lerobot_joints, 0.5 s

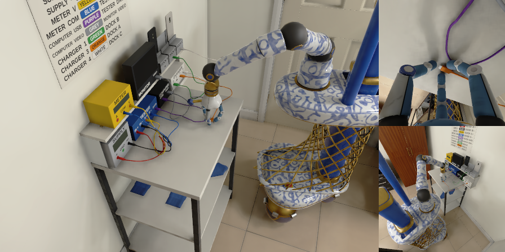R joints -58 56 -49 91 48 56 99, 524 221 835, 1 -1 -100, -27 -96 1, 25, tips 0 -20 147, 17 10 146, -18 10 147. Torso joints 515. Base. Camera 467 1266 1749, 11 -73 -67, -99 -11 -4
{"j1.pos": -57.6, "j2.pos": 55.5, "j3.pos": -48.7, "j4.pos": 91.2, "j5.pos": 47.7, "j6.pos": 55.8, "j7.pos": 98.9, "grip.pos": 17, "thumb_x.pos": 0.0, "thumb_y.pos": -20.3, "thumb_z.pos": 146.8, "index_x.pos": 17.4, "index_y.pos": 9.7, "index_z.pos": 146.1, "middle_x.pos": -18.3, "middle_y.pos": 9.5, "middle_z.pos": 146.8, "t1.pos": 515.1, "forward.pos": 0.0, "left.pos": 0.0, "turn_left.pos": 0.0}

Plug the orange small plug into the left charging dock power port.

{"j1.pos": -57.6, "j2.pos": 55.6, "j3.pos": -48.7, "j4.pos": 91.2, "j5.pos": 47.7, "j6.pos": 55.6, "j7.pos": 98.9, "grip.pos": 6, "thumb_x.pos": 0.0, "thumb_y.pos": -11.0, "thumb_z.pos": 146.9, "index_x.pos": 10.4, "index_y.pos": 5.7, "index_z.pos": 147.0, "middle_x.pos": -10.1, "middle_y.pos": 5.4, "middle_z.pos": 146.8, "t1.pos": 515.0, "forward.pos": 0.3, "left.pos": -0.1, "turn_left.pos": 0.0}
